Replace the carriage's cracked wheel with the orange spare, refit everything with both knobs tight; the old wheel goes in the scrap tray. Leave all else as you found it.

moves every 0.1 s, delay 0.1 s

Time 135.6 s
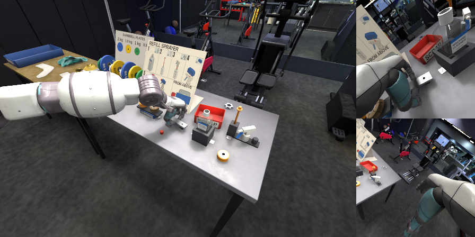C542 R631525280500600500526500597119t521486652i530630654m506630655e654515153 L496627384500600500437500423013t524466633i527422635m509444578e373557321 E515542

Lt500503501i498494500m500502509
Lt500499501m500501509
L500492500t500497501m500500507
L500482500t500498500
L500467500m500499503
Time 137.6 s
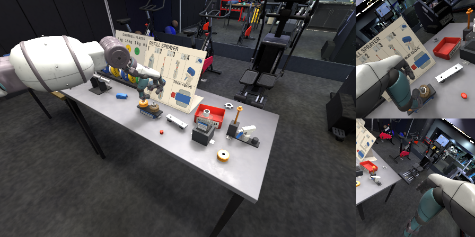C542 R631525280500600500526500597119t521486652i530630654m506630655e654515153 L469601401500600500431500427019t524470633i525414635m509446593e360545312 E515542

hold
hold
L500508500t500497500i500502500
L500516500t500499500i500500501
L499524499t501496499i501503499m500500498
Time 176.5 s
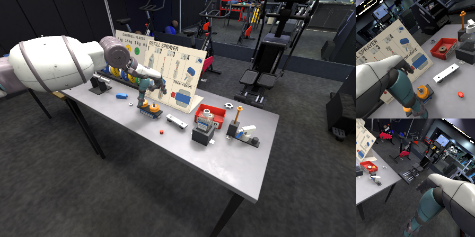C542 R631524280500600500526500597119t521486652i530630654m506630655e654515153 L470599399500600500428500430080t521511652i522376654m508446593e360544312 E515542

L466488521500497500500t500490500i500510500
L455495528500496500500t500489500i500510500
L452499530500496500500t500489500i500511500
L453501531500496500500t500489500i500511495
L453501530500496500500t500490498i501511490e497499497
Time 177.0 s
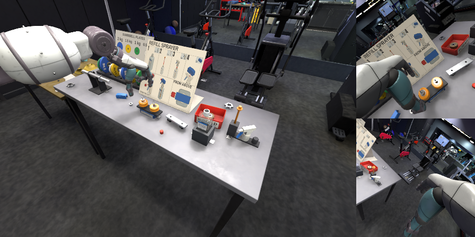C542 R631524280500600500526500597119t521486652i530630654m506630655e654515153 L451594411501600500432500426055t522495653i522393655m508446593e356543308 E515542

L457512527500496500500t501490492i502510485e498501498
L463524524500496500500t502489485i503509485e498505497
L476541515500496501500t502490482i502509490
L490547508501497501500t501492487i501509495
L499543502t500492494i501509499
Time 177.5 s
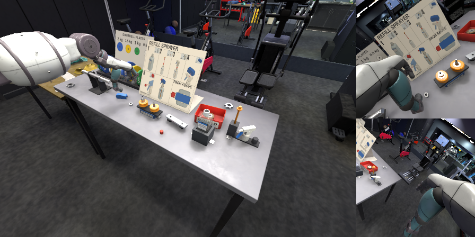C542 R631524280500600500526500597119t521486652i530630654m506630655e654515153 L433604422501600499437500422031t524479640i525409636m508446593e356545308 E515542

L501531500501499500500t500491498i501505500
L500516499t500492499i500504500
L500506499t500494500
Lt500499500i500501500
Lt500499500
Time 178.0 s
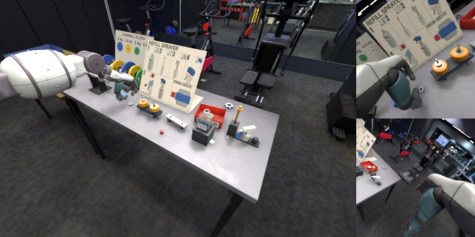C542 R631524280500600500526500597119t521486652i530630654m506630655e654515153 L432617423501600500439500421014t524466633i526418635m508446593e356550307 E515542

L500501500t500502500i500501500
L500507500t500501500i500500501
L500515501t500499500i500501500e502501502
L500524501t501495498i501504498m500500498
L499528501t500498500i500500499m500499500
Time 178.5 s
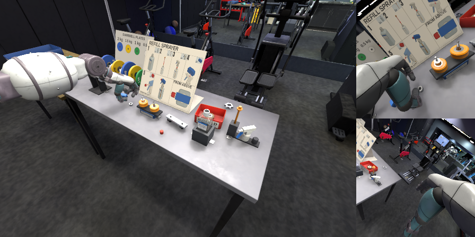C542 R631524280500600500526500597119t521486652i530630654m506630655e654515153 L432623423501600500438500421013t524466633i526419635m508446593e357551308 E515542

L499526501i500499500
L500518501t500501501
L501510500
hold
hold
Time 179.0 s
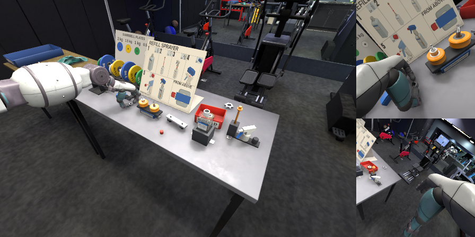C542 R631524280500600500526500597119t521486652i530630654m506630655e654515153 L432631423501600500438500421013t524465633i526419635m508445593e358554308 E515542

hold
Lt500499500i500501500
Lt500495500i500504500
hold
Li500505500
Li500505500
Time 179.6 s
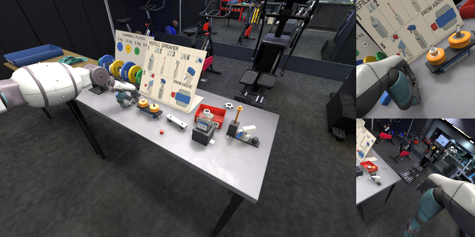C542 R631524280500600500526500597119t521486652i530630654m506630655e654515153 L432631423501600500438500421007t524461633i526422635m508445593e358554308 E515542

Li501505500
Lt500503500i500500501
Lt500500499i500501499m500500499
Lt501496498i501503498m500501496
Lt501491497i501508496
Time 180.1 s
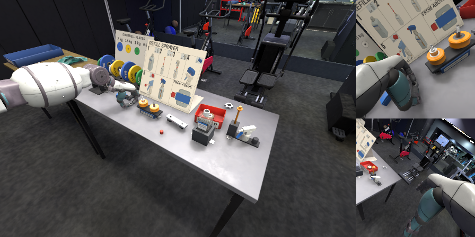C542 R631524280500600500526500597119t521486652i530630654m506630655e654515153 L432631423501600500438500421005t524461633i527425635m508445592e358554308 E515542

Lm500500496
Lm500500496
Lm500500496
Lm500500496
Lm501500496
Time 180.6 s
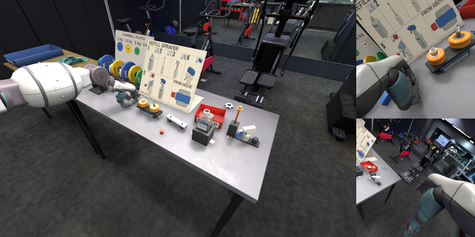C542 R631524280500600500526500597119t521486652i530630654m506630655e654515153 L432631423501600500438500421003t524459632i527426635m508446585e358554308 E515542

L500499500
L500491500m500500496
L500480500
L500465500
L500454499m500499498e496483498
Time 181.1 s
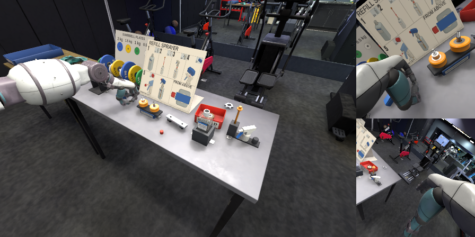C542 R631524280500600500526500597119t521486652i530630654m506630655e654515153 L432624423501600500438501421003t524459632i527426635m509446580e357552308 E515542

L500446499e497479500
L501444499
L510450493
L522457486499502500500
L536473478499503500500
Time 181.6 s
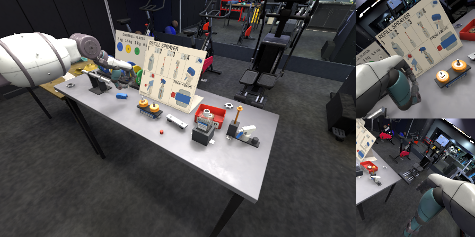C542 R631524280500600500526500597119t521486652i530630654m506630655e654515153 L437598420501600500438501422003t524459632i527426635m509445579e355544307 E515542

L544488474500503501500
L548499471500503501500e505498505
L548501471500504500500e506497506
L546502471499504499500e508499508
L544506472499504499500e510501510
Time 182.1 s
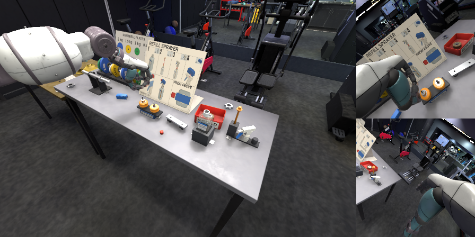C542 R631525280500600500526500597119t521486652i530630654m506630655e654515153 L460596406500600500433500426003t524459632i527426635m509445579e358543310 E515542

L532511481
L516517490
L504515497
L501507499
L500500500500501500500
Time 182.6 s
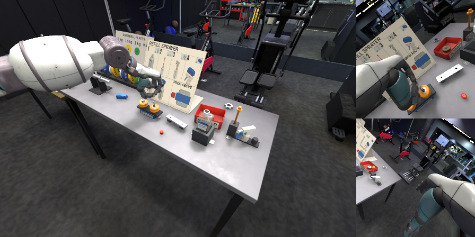C542 R631525280500600500526500597119t521486652i530630654m506630655e654515153 L469601401500600500432500427003t524459632i527426635m509445579e360545312 E515542

hold
hold
L500507501
L500514501
L500521500
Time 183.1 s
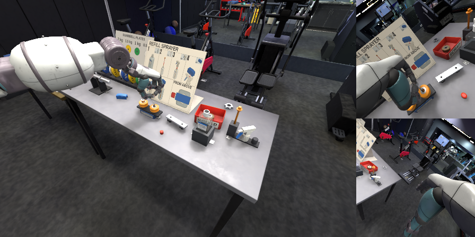C542 R631525280500600500526500597119t521486652i530630654m506630655e654515153 L469604401500600500431500428003t524459632i527426635m509445579e360546312 E515542

L499521500
L499519500
L500513500
L500507500
L500502500
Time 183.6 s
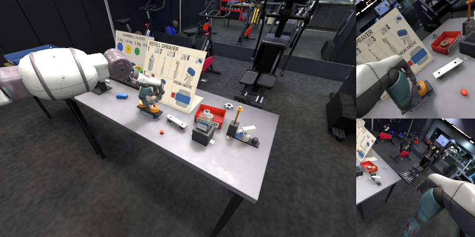C542 R631525280500600500526500597119t521486652i530630654m506630655e654515153 L469612401500600500431500428003t524459632i527426635m509445579e361549312 E515542

hold
hold
L500501500
L500503500
L500506500
L500506500e500497501
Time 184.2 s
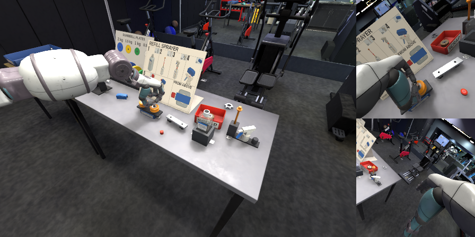C542 R631525280500600500526500597119t521486652i530630654m506630655e654515153 L469613401500600500431500428003t524459632i527426635m509445579e361550312 E515542

L500506500e500497501
L500505500e500501500
L500506500
L500506500
L500504500
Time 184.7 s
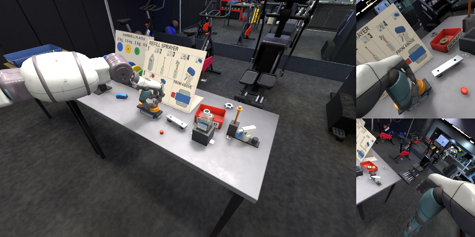C542 R631524280500600500526500597119t521486652i530630654m506630655e654515153 L469616400500600500431500428003t524459632i527426635m509445579e361549312 E515542

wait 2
Lt500496498i501505498
Lt500499500i500502500
Lt500501500i500499500
hold
Lt500501500i500499500
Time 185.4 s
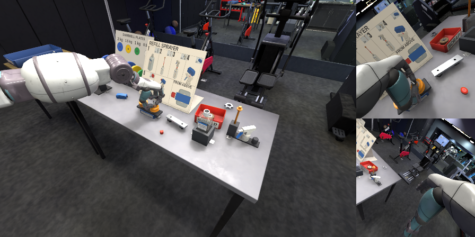C542 R631524280500600500526500597119t521486652i530630654m506630655e654515153 L469616401500600500431500428005t524461633i527426635m509445579e361549312 E515542

Li500499500
Lt500503500i499496500
Lt500508501i498490500m500501505
Lt500510501i498487501m500500507
Lt500508502i498488501m500499509
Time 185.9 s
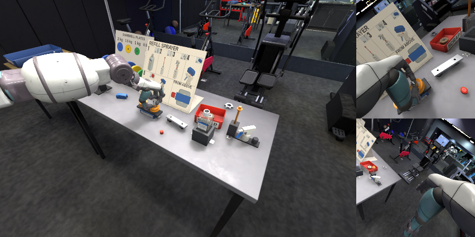C542 R631524280500600500526500597119t521486652i530630654m506630655e654515153 L469616400500600500431500428013t524466633i526420634m509445581e361549312 E515542

Lt500505500i499491501m500500508
Li499496501m500500506
L500499500i500503500m500501505
L500489500
L500476500t500499501
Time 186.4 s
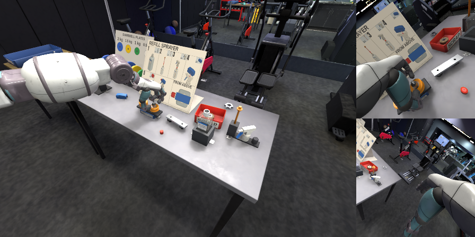C542 R631524280500600500526500597119t521486652i530630654m506630655e654515153 L469615400500600500431500428023t524472633i525411635m509445592e361549312 E515542

L502462498t500498500i500502500
L508456494500499500500e502484503
L522461487500498500500t500498500
L535473479500498500500
L543488473500497500500
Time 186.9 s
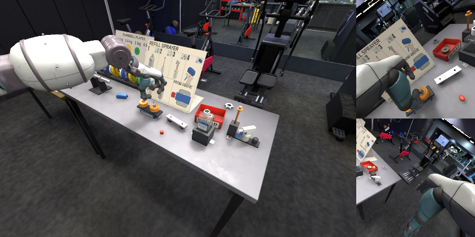C542 R631524280500600500526500597119t521486652i530630654m506630655e654515153 L475597397501600500432500426020t524470633i525414635m509446593e363544314 E515542

L545499473500497500500e520498517
L542515474500497500500e521502517
L535527479500497500500
L520541487
L508545495500499500500
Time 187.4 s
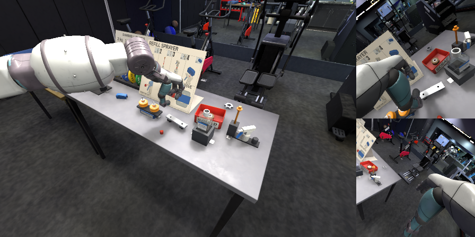C542 R631525280500600500526500597119t521486652i530630654m506630655e654515153 L494601385500600500436500423019t524469633i525414635m509446593e370545321 E515542

L501539499500499500500
L500526500
L500513500
hold
hold
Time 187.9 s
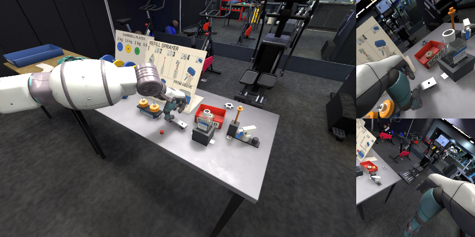C542 R631524280500600500526500597119t521486652i530630654m506630655e654515153 L496617384500600500437500422019t524469633i525414635m509446593e372552321 E515542

hold
L500507500500502500500e499497500
L500514500500503500500e500501500
L500520500500503500500
L500521501500503500500
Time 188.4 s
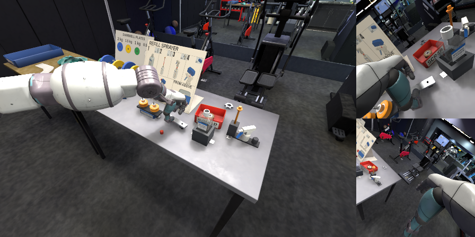C542 R631524280500600500526500597119t521486652i530630654m506630655e654515153 L496621384500600500435500424019t524469633i525414635m509446593e372553321 E515542

L500518501
L500513500
L500507499
hold
hold
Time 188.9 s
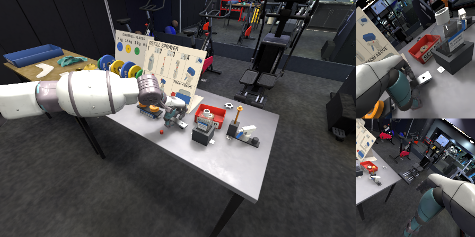C542 R631524280500600500526500597119t521486652i530630654m506630655e654515153 L496628384500600500434500425019t524469633i525414635m509446593e373556321 E515542

hold
Lt500498500i500503500
Lt500496500i501505500
hold
Lt500497500i501505500
Lt500498500i500505500
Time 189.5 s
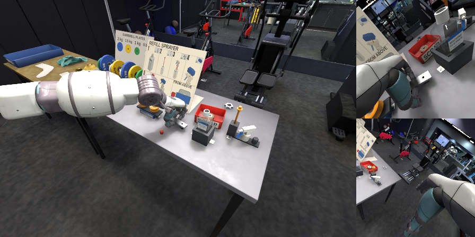C542 R631524280500600500526500597119t521486652i530630654m506630655e654515153 L496627384500600500434500425013t524466634i526419635m509446593e373556321 E515542

Lt500498500i500505500
Lt500500499i499500500
Lt501497498i501504498m500500499
Lt501492496i502508496m500501496
Lt501488495i502513494
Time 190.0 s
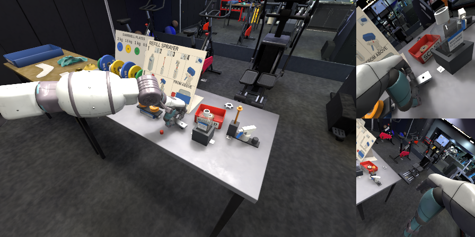C542 R631524280500600500526500597119t521486652i530630654m506630655e654515153 L496628384500600500434500425009t525464633i527423635m509446592e372556321 E515542

Lm500500496
Lt501487496i502513495m500500496
Lm500500496
Lm500500496
Lm500500496
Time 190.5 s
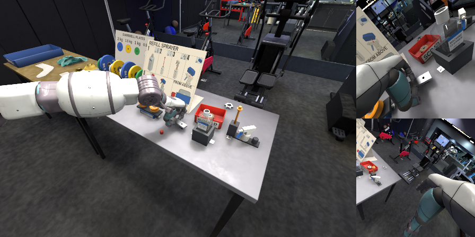C542 R631524280500600500526500597119t521486652i530630654m506630655e654515153 L496627384500600500434500425008t524463633i526424635m509446585e372556321 E515542

L500495500
L500486500t502487495m500500496
L500472500
L500460500e498481501
L499451501i503513494m500498498e498478501
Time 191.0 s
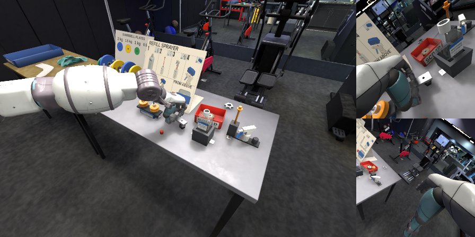C542 R631524280500600500526500597119t521486652i530630654m506630655e654515153 L496618384500600500434500425008t524463633i526424635m509446580e372552321 E515542

L499448500e499478501
L492452504499499500500e495480498
L481459512499497500500e489483493
L468472520499495500500e484489488
L460486525500494500500e483494486
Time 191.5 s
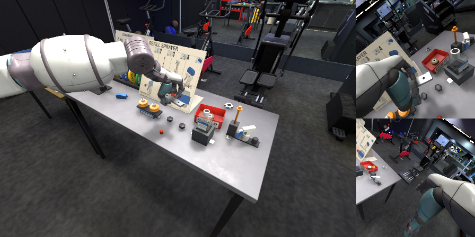C542 R631525280500600500526500597119t521486652i530630654m506630655e654515153 L491597387500600500436500423009t524463633i528424635m509444578e369544320 E515542

L455497527500493500500e481498484
L455500528500493500500e483499485
L456500528500493500500e486499487
L459502526500494500500e489501489
L467508519500495501500e492502492
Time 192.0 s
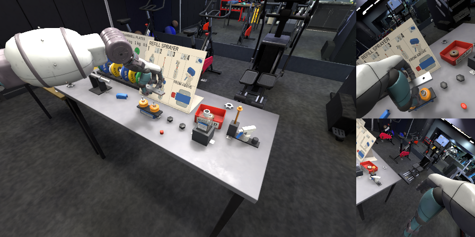C542 R631525280500600500526500597119t521486652i530630654m506630655e654515153 L466595402501600499446500416009t524463633i528424635m509444578e360543312 E515542

L481513511e495503495
L493514505
L499507502501499500500
hold
hold
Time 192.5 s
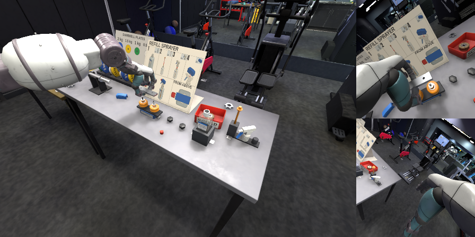C542 R631525280500600500526500597119t521486652i530630654m506630655e654515153 L461600405500600500449500414009t524463633i528424635m509444578e358544310 E515542

hold
hold
L500506500500499500500
L500512500
L500518500500499500500
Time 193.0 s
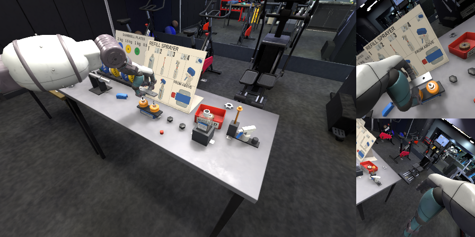C542 R631525280500600500526500597119t521486652i530630654m506630655e654515153 L461602405500600500449500414009t524463633i528424635m509444578e358545310 E515542

L500518500500499500500t503487495i501513493
L500516500
L500512500
hold
L500502500
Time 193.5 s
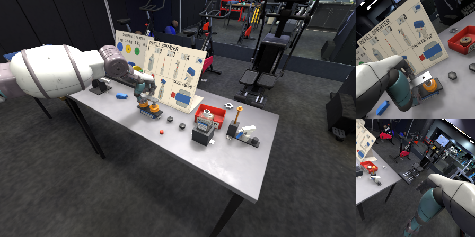C542 R631525280500600500526500597119t521486652i530630654m506630655e654515153 L461609405500600500450500413009t525463633i526424635m509444578e359547310 E515542

hold
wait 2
L500502500
L500504499
L500506499
L500506500
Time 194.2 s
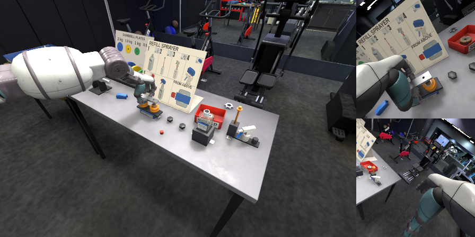C542 R631525280500600500526500597119t521486652i530630654m506630655e654515153 L461610405500600500450500413009t525463633i526424635m509444578e359548310 E515542

L500507500
L500507500
L500499500
hold
hold
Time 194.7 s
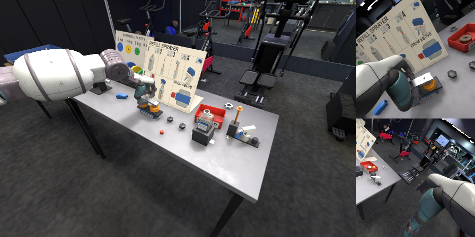C542 R631525280500600500526500597119t521486652i530630654m506630655e654515153 L461611405500600500450500413009t525464633i527424635m509444578e359548310 E515542

hold
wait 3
L501501500
hold
L500501500
L499500500
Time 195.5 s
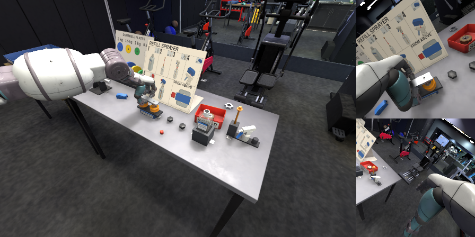C542 R631525280500600500526500597119t521486652i530630654m506630655e654515153 L461611405500600500450500413009t525464633i527424635m509444578e359548310 E515542

hold
L500501499
hold
L501500499
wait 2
L502500500
hold
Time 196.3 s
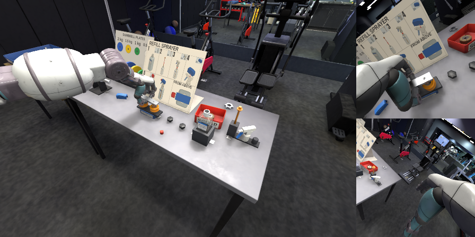C542 R631525280500600500526500597119t521486652i530630654m506630655e654515153 L461611405500600500450500413009t525464633i527424635m509444578e359548310 E515542

L501501500
L500501500
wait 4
L500503500
L500506500
L500508500
L500500500
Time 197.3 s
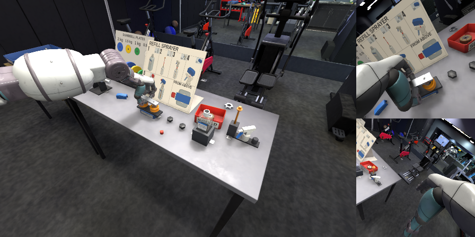C542 R631525280500600500526500597119t521486652i530630654m506630655e654515153 L461612405500600500450500413009t525463633i527424634m509444578e359549310 E515542

hold
hold
hold
hold
hold
hold
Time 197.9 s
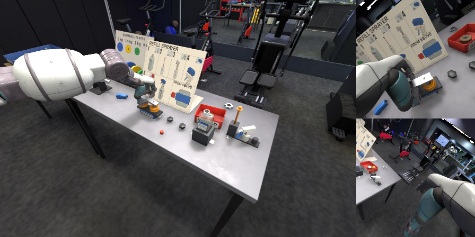C542 R631525280500600500526500597119t521486652i530630654m506630655e654515153 L461612405500600500450500413009t525464633i527424634m509444578e359549310 E515542

hold
L500500501
hold
hold
L499501500
L499500499
hold
L500501499
L501501499
L502501499
L502501500
hold
L501500500
L500500500
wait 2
